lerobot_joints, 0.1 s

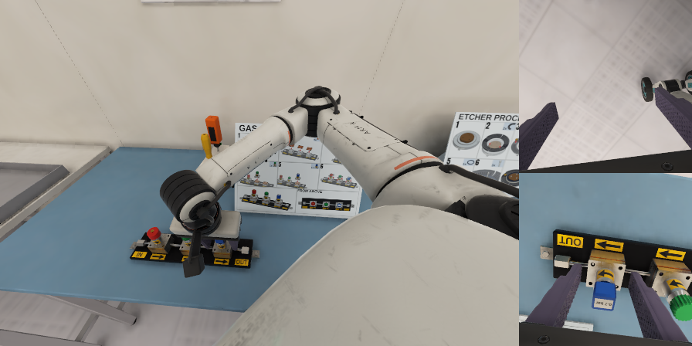R joints 92 31 -101 124 -102 90 139, 368 -126 919, 14 -14 -98, 71 70 0, 63. L joints 10 129 -1 91 129 -99 0, 329 501 1210, 0 0 -100, 0 -100 0, 128. Torso joints 391. Base. Head -41 41. Camera 133 -55 1368, 56 -50 -66, -66 -75 0
{"right_j1.pos": 91.9, "right_j2.pos": 31.4, "right_j3.pos": -100.7, "right_j4.pos": 123.8, "right_j5.pos": -101.9, "right_j6.pos": 89.7, "right_j7.pos": 138.5, "right_grip.pos": 49, "left_j1.pos": 10.4, "left_j2.pos": 128.8, "left_j3.pos": -1.4, "left_j4.pos": 90.6, "left_j5.pos": 128.8, "left_j6.pos": -98.9, "left_j7.pos": -0.4, "left_grip.pos": 100, "t1.pos": 390.8, "forward.pos": 0.0, "left.pos": 0.0, "turn_left.pos": 0.0, "pan.pos": -41.3, "tilt.pos": 41.4}

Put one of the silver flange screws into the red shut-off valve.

{"right_j1.pos": 93.6, "right_j2.pos": 35.7, "right_j3.pos": -95.4, "right_j4.pos": 122.6, "right_j5.pos": -93.2, "right_j6.pos": 89.0, "right_j7.pos": 132.3, "right_grip.pos": 49, "left_j1.pos": 10.4, "left_j2.pos": 128.8, "left_j3.pos": -1.4, "left_j4.pos": 90.6, "left_j5.pos": 128.7, "left_j6.pos": -98.9, "left_j7.pos": -0.5, "left_grip.pos": 100, "t1.pos": 390.8, "forward.pos": -0.3, "left.pos": 0.0, "turn_left.pos": 0.0, "pan.pos": -41.2, "tilt.pos": 41.3}
